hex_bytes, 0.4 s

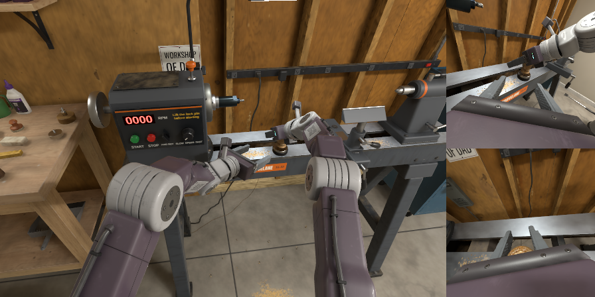R 202 571 761, -22 65 73, 95 -1 30, 43. L 113 539 604, 62 31 72, 76 -1 -65, 75. Camera 612, 0 65 76, 100 0 0

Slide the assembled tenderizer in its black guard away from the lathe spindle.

7FE7FC7DC8008008005D78008007FF80080080050B
